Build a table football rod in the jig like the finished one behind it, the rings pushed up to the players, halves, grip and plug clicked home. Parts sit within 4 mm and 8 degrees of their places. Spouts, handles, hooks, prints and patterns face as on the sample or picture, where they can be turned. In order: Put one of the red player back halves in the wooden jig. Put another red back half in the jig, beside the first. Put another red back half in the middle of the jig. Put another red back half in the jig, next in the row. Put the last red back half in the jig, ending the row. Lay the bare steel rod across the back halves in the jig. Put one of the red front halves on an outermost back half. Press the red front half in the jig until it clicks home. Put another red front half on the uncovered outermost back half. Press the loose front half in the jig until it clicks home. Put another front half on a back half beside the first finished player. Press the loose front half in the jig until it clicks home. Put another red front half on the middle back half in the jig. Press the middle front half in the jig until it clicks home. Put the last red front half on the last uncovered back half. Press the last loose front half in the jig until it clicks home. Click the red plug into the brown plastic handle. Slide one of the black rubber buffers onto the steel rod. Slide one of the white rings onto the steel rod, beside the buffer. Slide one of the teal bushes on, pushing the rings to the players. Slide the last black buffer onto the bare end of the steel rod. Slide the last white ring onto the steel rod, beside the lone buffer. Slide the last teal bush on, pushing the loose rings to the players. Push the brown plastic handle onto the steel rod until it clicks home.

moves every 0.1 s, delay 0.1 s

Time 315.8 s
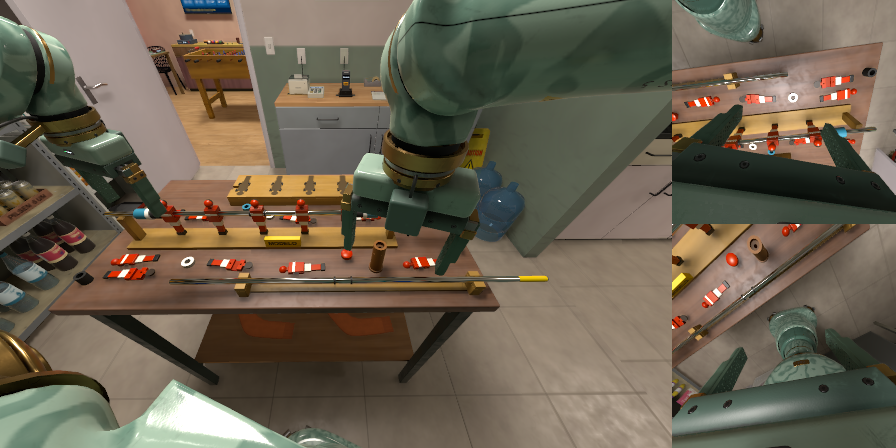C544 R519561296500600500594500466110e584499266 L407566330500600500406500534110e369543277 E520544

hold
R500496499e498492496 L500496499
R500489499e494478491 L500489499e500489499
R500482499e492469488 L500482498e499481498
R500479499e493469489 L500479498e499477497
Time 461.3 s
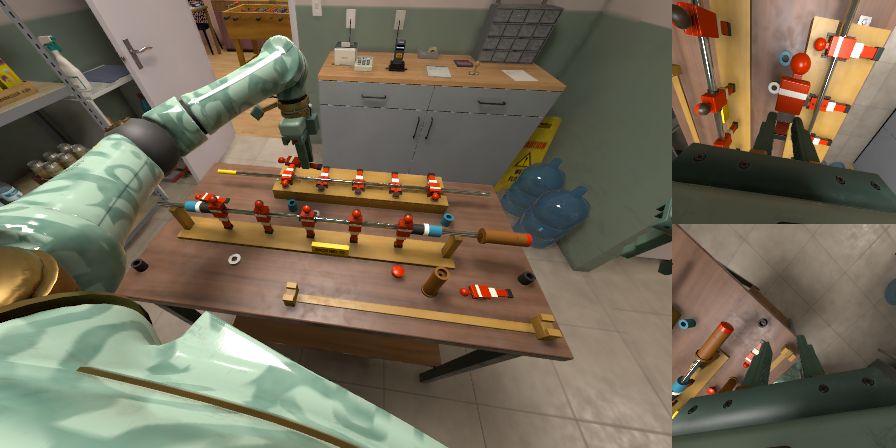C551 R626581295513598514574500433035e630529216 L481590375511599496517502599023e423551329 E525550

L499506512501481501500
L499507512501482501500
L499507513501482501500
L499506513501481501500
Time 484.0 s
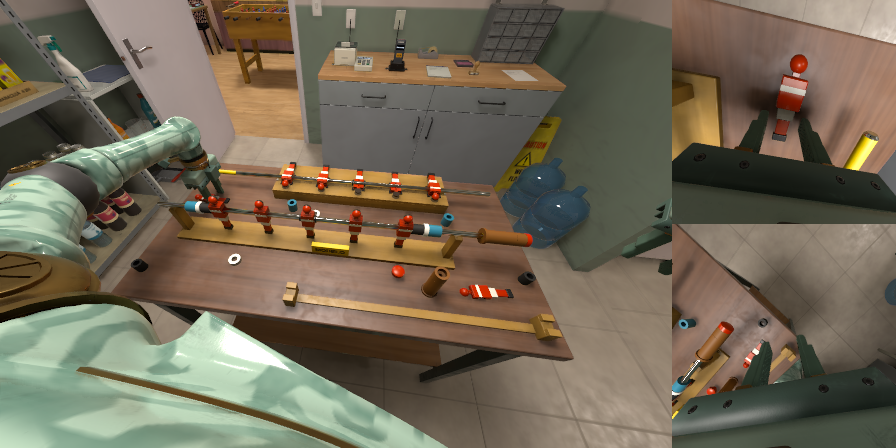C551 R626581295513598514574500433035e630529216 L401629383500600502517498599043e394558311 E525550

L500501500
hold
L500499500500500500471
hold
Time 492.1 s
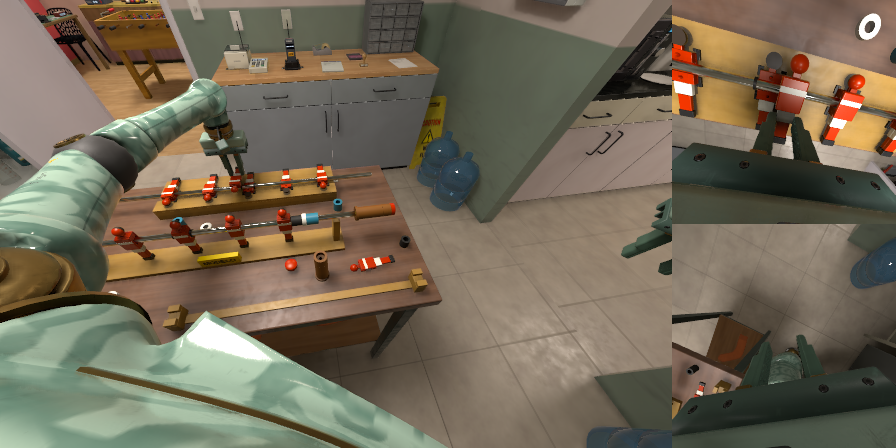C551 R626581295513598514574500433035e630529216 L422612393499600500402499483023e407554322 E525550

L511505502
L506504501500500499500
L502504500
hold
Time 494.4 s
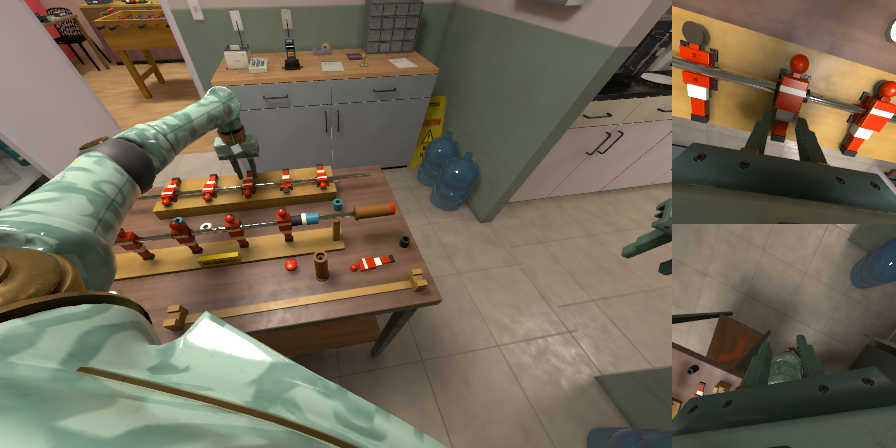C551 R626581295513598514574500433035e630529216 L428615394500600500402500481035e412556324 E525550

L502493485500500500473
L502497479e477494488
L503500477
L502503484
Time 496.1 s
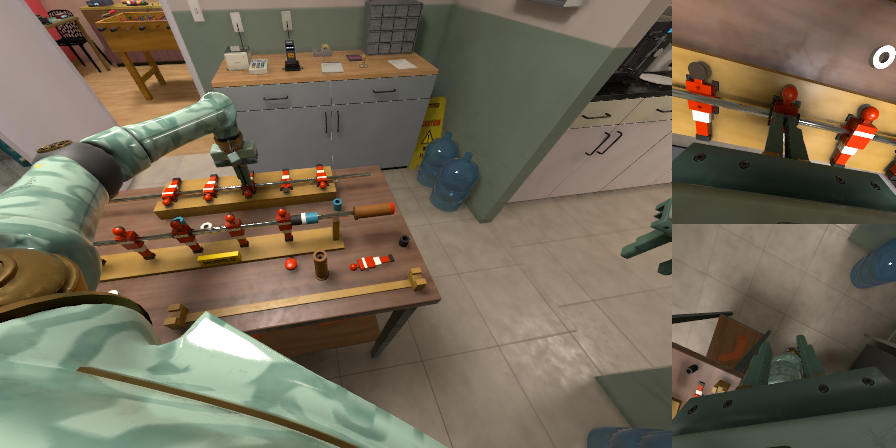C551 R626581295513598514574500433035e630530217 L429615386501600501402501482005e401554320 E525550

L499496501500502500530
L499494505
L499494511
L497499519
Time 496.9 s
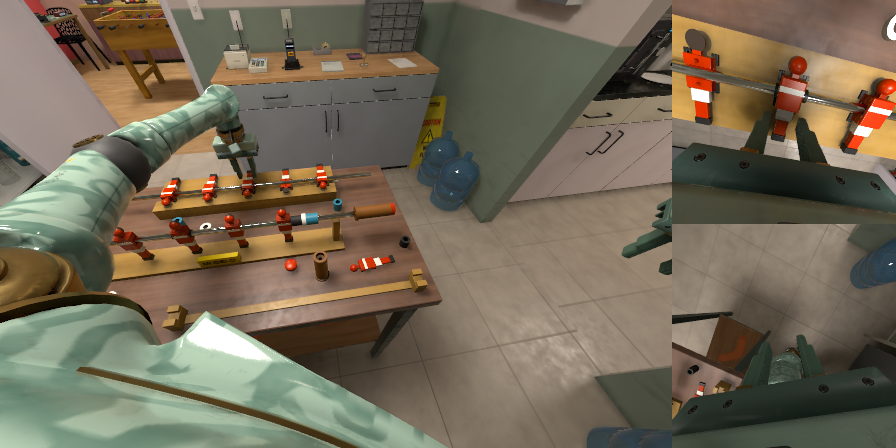C551 R626581295513598514574500433035e630529215 L428616394501600500401501484035e410555323 E525550

L499503499
hold
L500500500501499500479
hold
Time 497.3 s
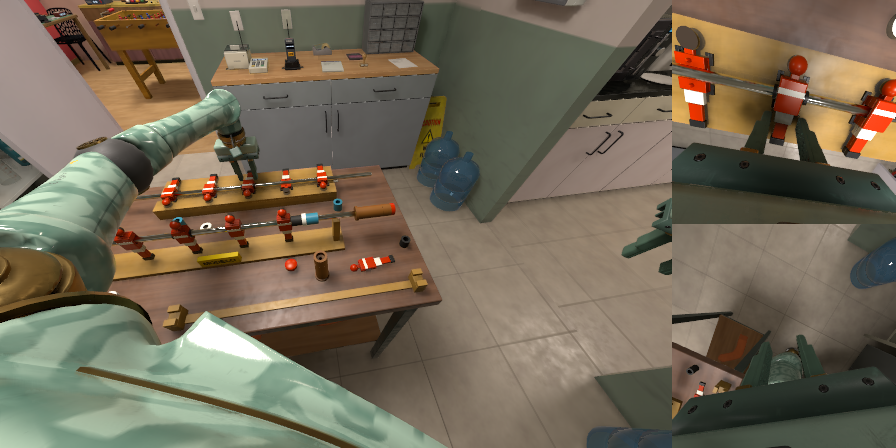C551 R626581295513598514574500433035e630529216 L428617394501600501401501484033e411556324 E525550

L499499500500500500500
hold
hold
L500498499
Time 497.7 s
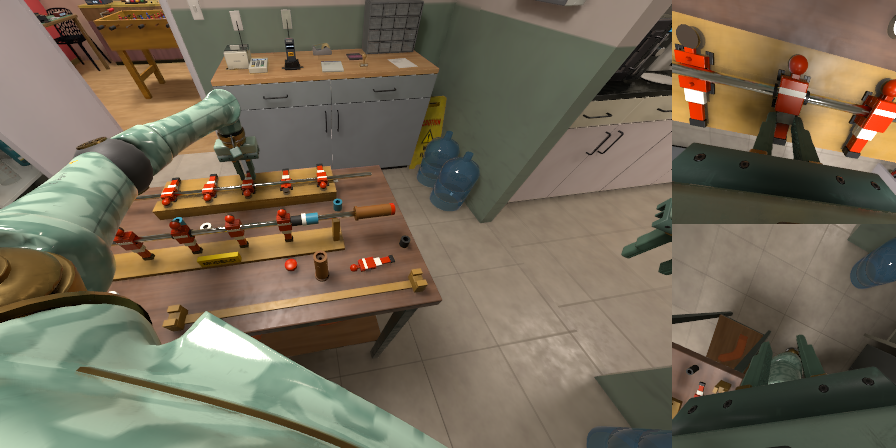C551 R626581295513598514574500433035e630529216 L428617394501600501401501484023e411556324 E525550

L500496499
hold
hold
hold
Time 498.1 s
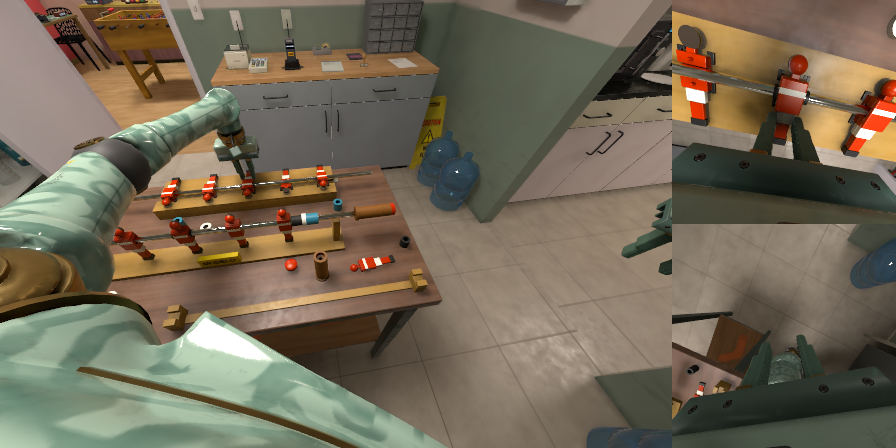C551 R626581295513598514574500433035e630529216 L428617394501600501401501483023e410556323 E525550

hold
hold
hold
L500500500
L499502500499500500513
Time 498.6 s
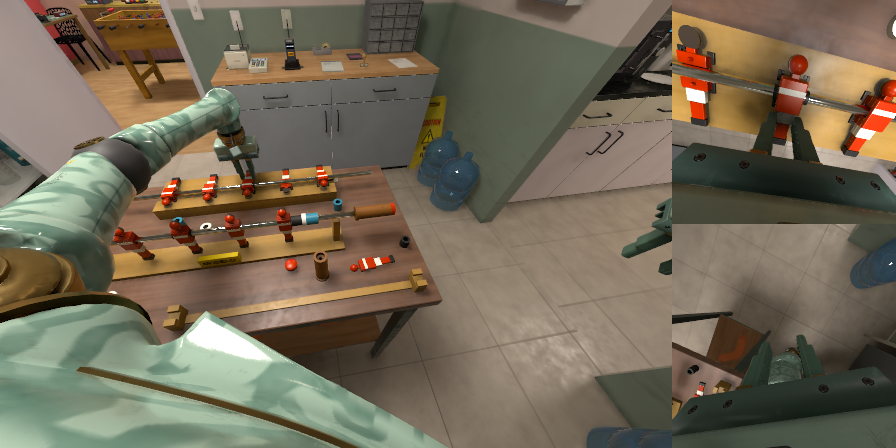C551 R626581295513598514574500433035e630529216 L428617394501600501401501484023e410556323 E525550

hold
hold
hold
hold
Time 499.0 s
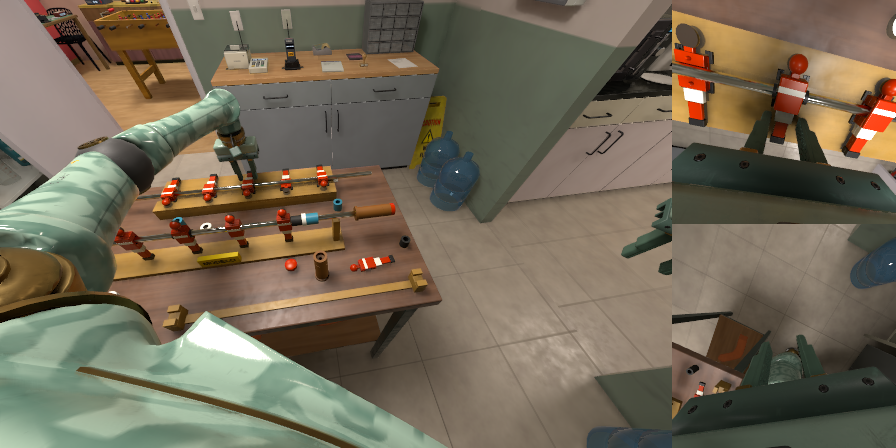C551 R626581295513598514574500433035e630529216 L428617394501600500401501483036e411556324 E525550

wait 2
L500492500
L502483500501500500500
L510476501502500501500
L520474502503500501500
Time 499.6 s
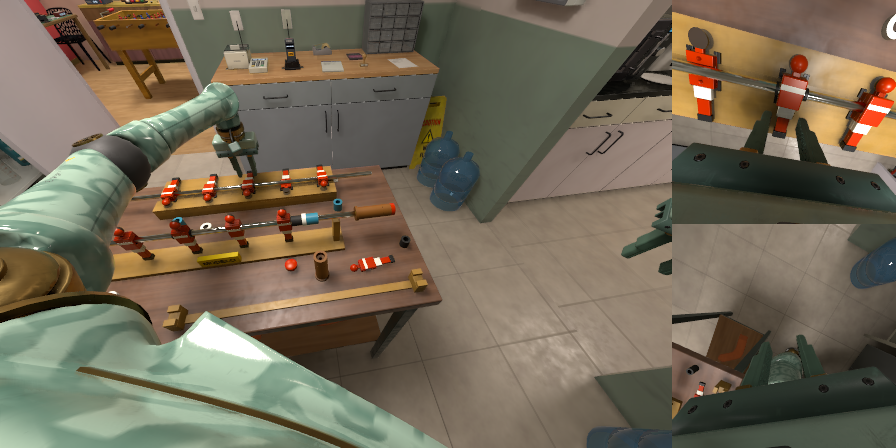C551 R626581295513598514574500433035e630529216 L429613394500600501401501483036e411555324 E525550

L534482505503500501500
L545492506504500501500
L550498507504500501500
L550499507504500500500
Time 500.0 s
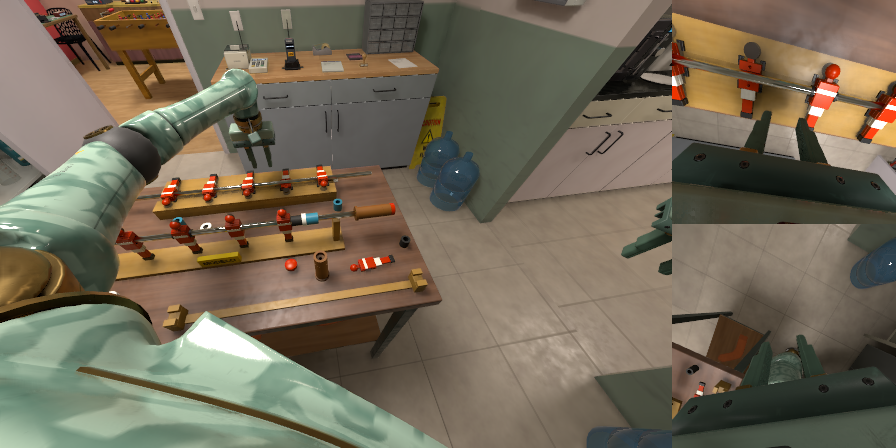C551 R626581295513598514574500433035e630529216 L444606397499600507401500484036e415553326 E525550

L549499506504500500500
L549500506504500500500
L551501507504500500500
L549502507505500501500
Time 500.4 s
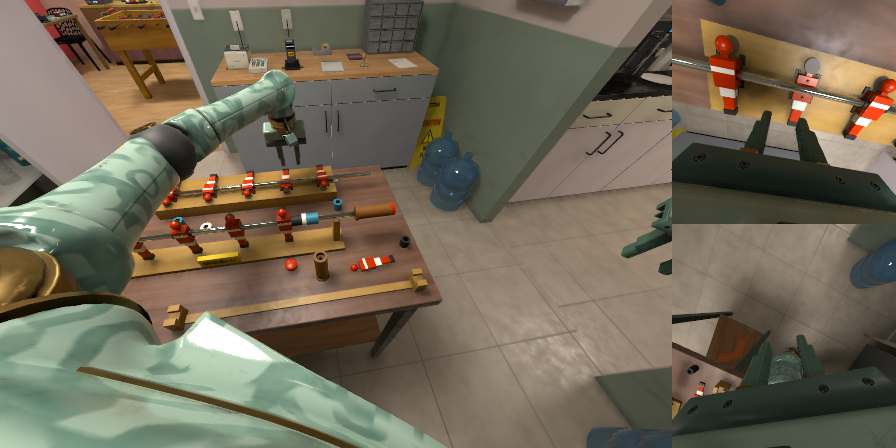C551 R626581295513598514574500433035e630529216 L463606399499599511401500484036e429553330 E525550

L546506506505500501500
L539509505504500500500
L525512503503500500500
L512513502503500500500
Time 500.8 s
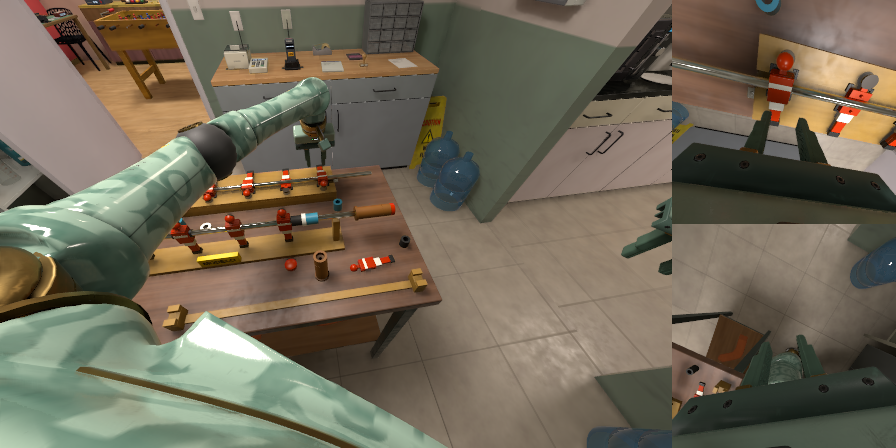C551 R626581295513598514574500433035e630529216 L484610402497598518401500483036e445554332 E525550

L504509501
hold
L500500499
hold
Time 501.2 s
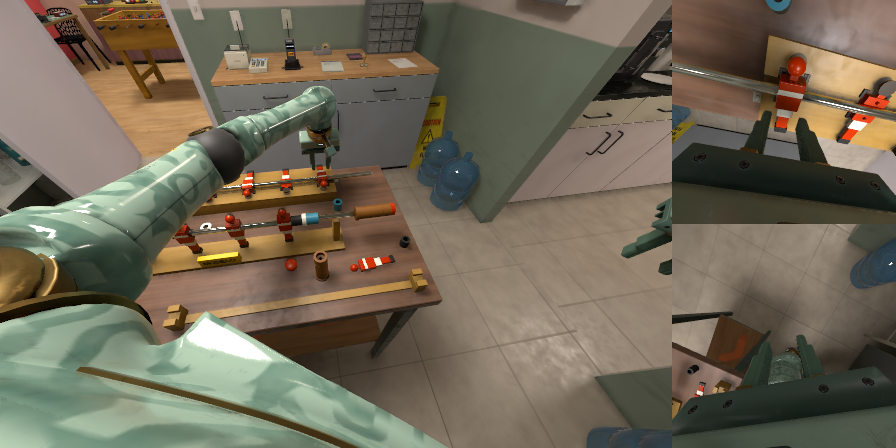C551 R626581295513598514574500433035e630529216 L486613403497598520401501483036e449556331 E525550

hold
hold
L500504500
L499508501
L499510501500501500500
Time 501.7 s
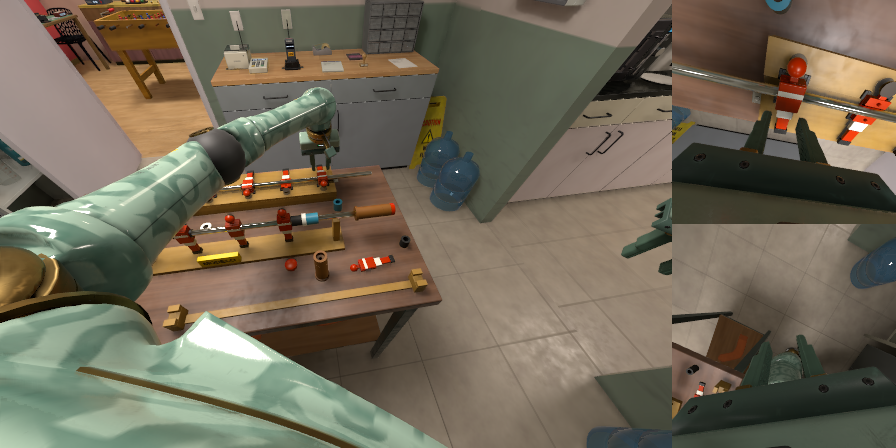C551 R626581295513598514574500433035e630529216 L486614403497598520401501483036e449556331 E525550

L499509501
L500507500
L500505500
hold
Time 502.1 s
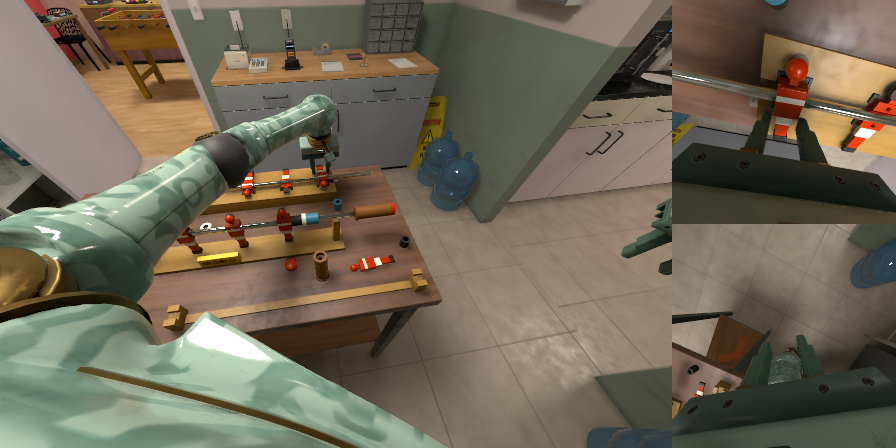C551 R626581295513598514574500433035e630529216 L486618403498598520401501484036e450557331 E525550

hold
hold
L499499499500500500479
hold
L499500500
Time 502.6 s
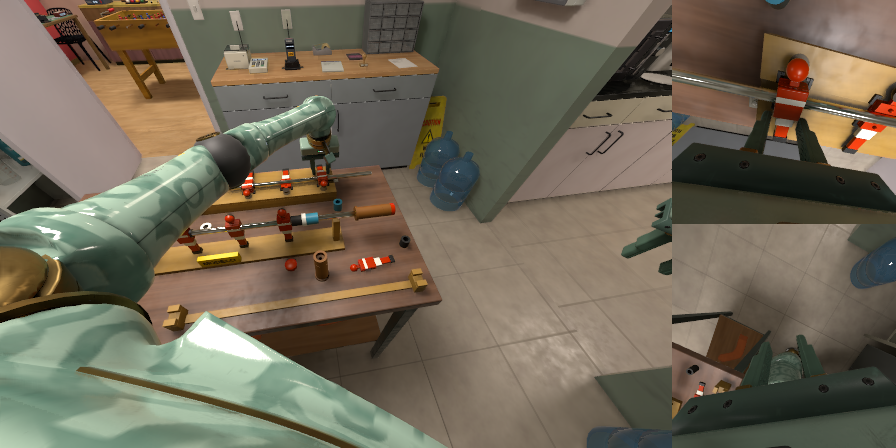C551 R626581295513598514574500433035e630529216 L486618403498598520401501484028e450558331 E525550

hold
L500500500
hold
hold
L500500500500500500512
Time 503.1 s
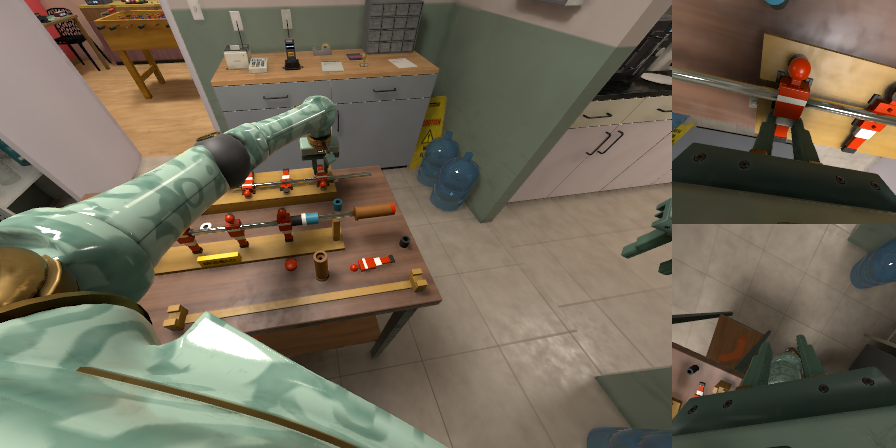C551 R626581295513598514574500433035e630529216 L486618403497598519401500484023e451558331 E525550

hold
hold
hold
hold
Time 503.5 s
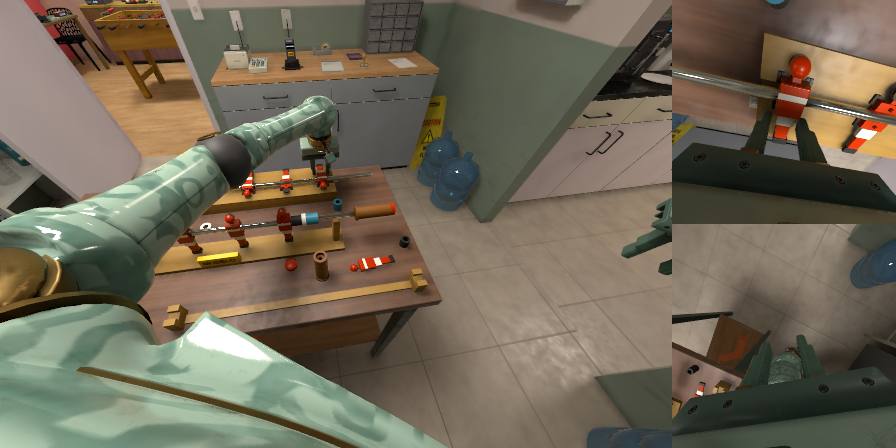C551 R626581295513598514574500433035e630529216 L486619403497598519401500484035e451558331 E525550

hold
L500491500
L500480499500501500500
L500467498499505501500
L502460495498509502508e493480504
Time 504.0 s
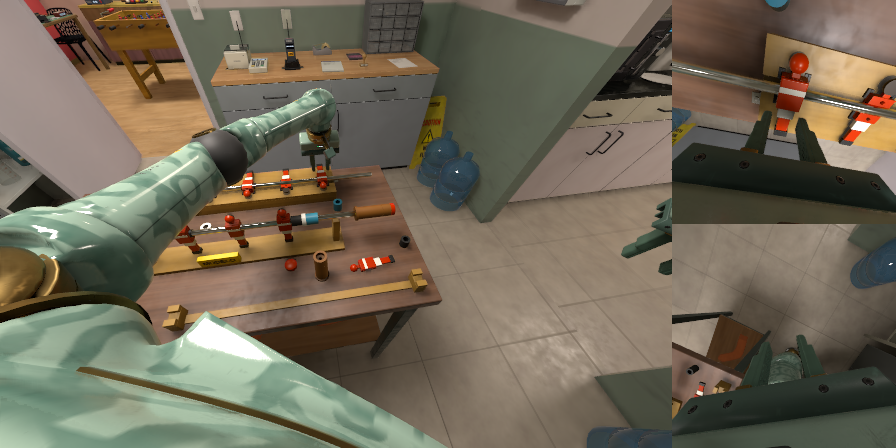C551 R626581295513598514574500433035e630529216 L486613403497598519401500486035e450556331 E525550

L506462486497514502500
L511469476497517503500
L517479467497518503500
L521486459497518503500
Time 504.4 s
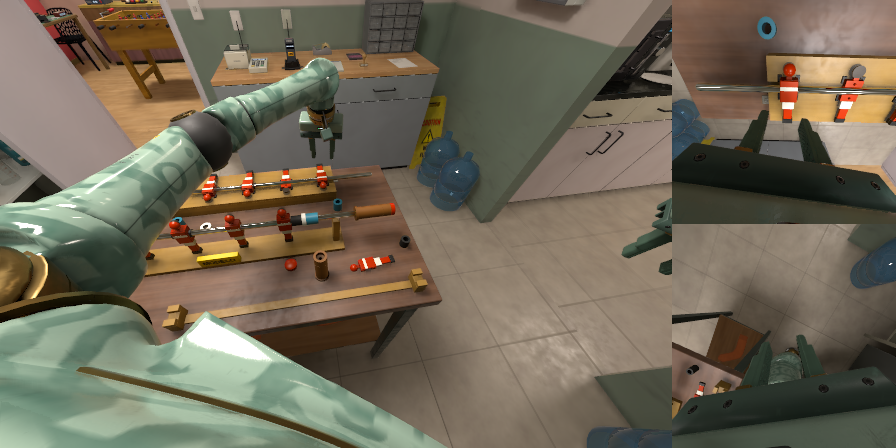C551 R626581295513598514574500433035e630529216 L490598396498599517400496507043e445550333 E525550

L524493454496518502500
L525496451496518502500
L525498450496517502500
L525498451496517502500
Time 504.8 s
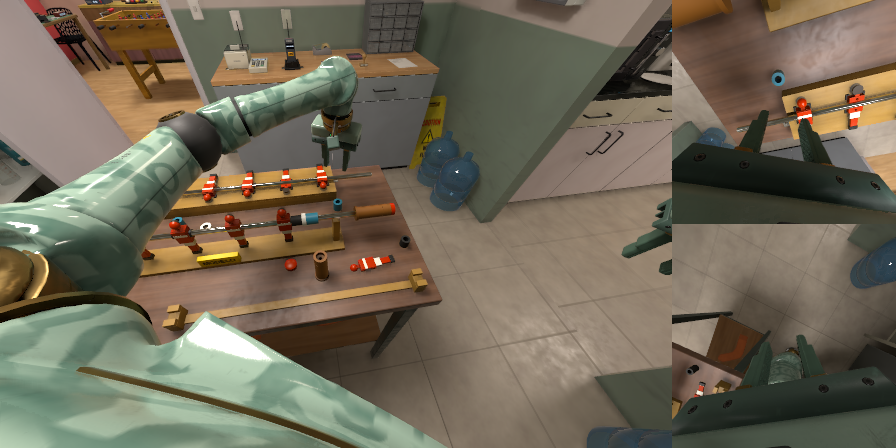C551 R626581295513598514574500433035e630529216 L500595377498599513406494533043e440550332 E525550

L525497451497518502500
L526497450497518501500
L526497450496518501500
L526497450496517501500
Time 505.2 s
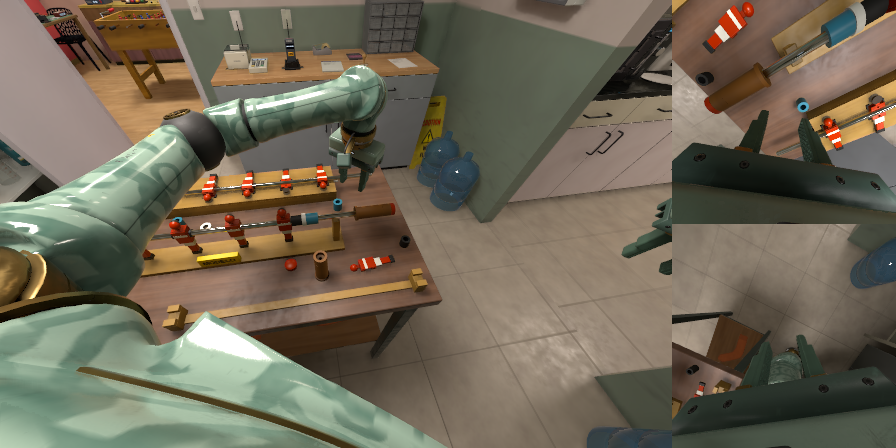C551 R626581295513598514574500433035e630529216 L511594356499599510418493556043e442549333 E525550

L526498450497518501500
L525500452497518501500
L522506457496518501500e522508497
L519513464496518501500
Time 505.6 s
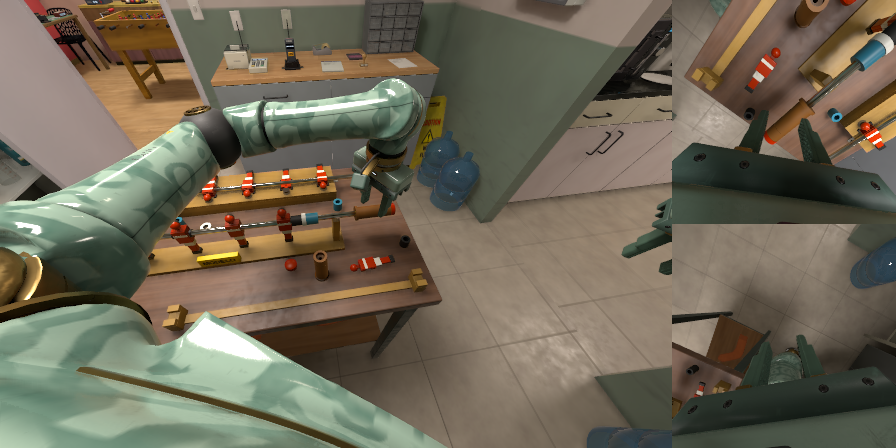C551 R626581295513598514574500433035e630529216 L520593338499600507433494574043e450548333 E525550

L515523471497519500500
L510532479497518500500
L505539487497517500500
L502541494498515499500e500537488
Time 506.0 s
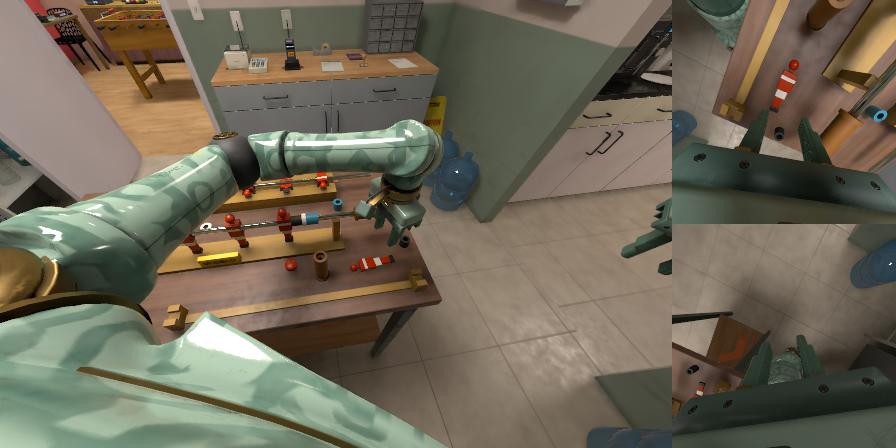C551 R626581295513598514574500433035e630529216 L527605325499600502459498591043e456557330 E525550

L501534498499512499500e498532489
L500523499499508499500
L500511499
hold
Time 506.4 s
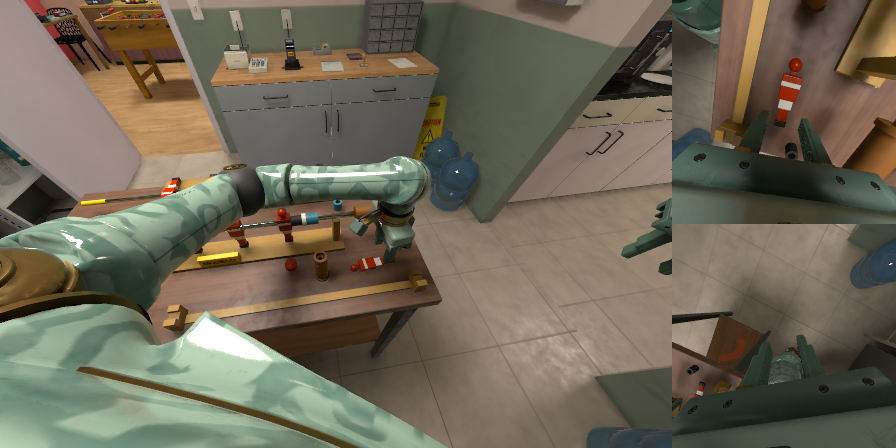C551 R626581295513598514574500433035e630529216 L528618324500600500474500596043e456570326 E525550

hold
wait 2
L500509501500501500500
L501518501
L501523500
